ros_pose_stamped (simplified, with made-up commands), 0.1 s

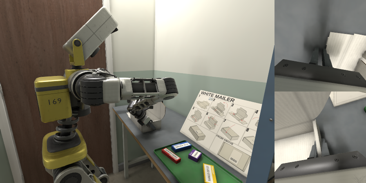R 454 -61 25, 64 -14 -76, -22 -98 0, 9. L 523 309 12, 1 1 -100, -27 -96 -1, 13. Base. Camera -82 -677 455, 54 81 -23, 83 -56 -1
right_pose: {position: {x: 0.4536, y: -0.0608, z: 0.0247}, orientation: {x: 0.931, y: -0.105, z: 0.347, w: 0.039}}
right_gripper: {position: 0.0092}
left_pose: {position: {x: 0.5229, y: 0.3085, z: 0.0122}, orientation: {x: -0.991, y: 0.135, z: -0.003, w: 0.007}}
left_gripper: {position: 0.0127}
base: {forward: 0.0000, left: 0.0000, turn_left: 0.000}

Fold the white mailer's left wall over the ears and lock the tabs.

right_pose: {position: {x: 0.4557, y: -0.0611, z: 0.0137}, orientation: {x: 0.930, y: -0.109, z: 0.348, w: 0.039}}
right_gripper: {position: 0.0068}
left_pose: {position: {x: 0.5224, y: 0.3047, z: 0.0126}, orientation: {x: -0.990, y: 0.137, z: -0.033, w: -0.004}}
left_gripper: {position: 0.0137}
